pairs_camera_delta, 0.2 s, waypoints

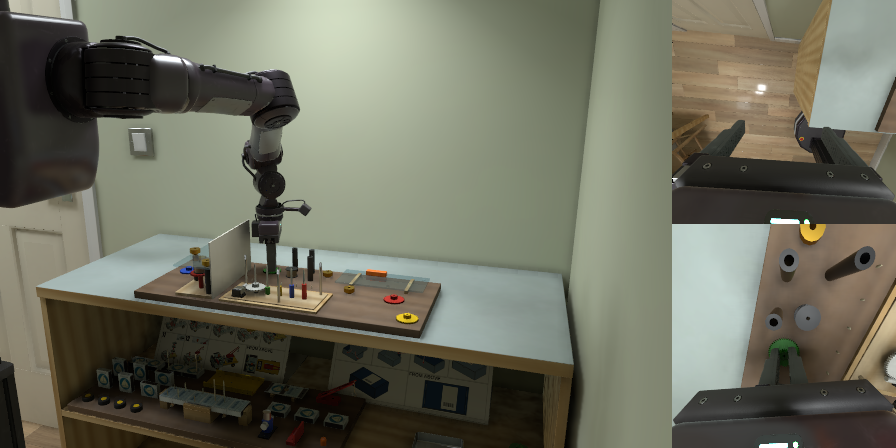R -160 103 1421, 0 97 25, 3 25 -97, 12. L -799 -169 1462, 0 97 25, 95 8 -31, 110. Base. Camera 497, 0 -97 -25

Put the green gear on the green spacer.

R: position x=+0 y=-24 z=-6 rotation rx=+0.0 ry=-0.1 rz=+0.5 grip=-12 | L: position x=+0 y=+0 z=+0 rotation rx=+0.0 ry=+0.0 rz=+0.1 | base forward=+0 left=+0 turn_left=+0.0
